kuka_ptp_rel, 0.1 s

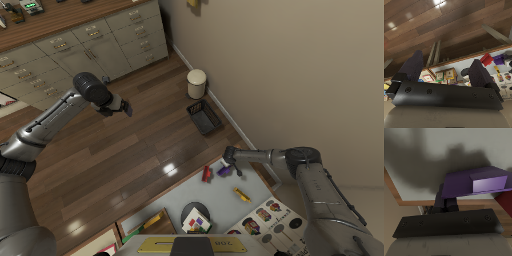R joints 45 31 -114 77 57 -52 -150, 318 -239 49, -16 -13 -98, -62 78 0, 2. L joints 52 55 -56 106 70 -97 43, 494 325 443, 0 0 -100, 0 -100 0, 94. Torso joints 672. Base. Camera 215 0 985, 35 0 -94, 0 -100 0

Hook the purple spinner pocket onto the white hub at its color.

R: PTP_REL {A1 0.18, A2 0.26, A3 -0.01, A4 0.49, A5 -0.08, A6 -0.18, A7 0.14}
R: GRIP(0.0)
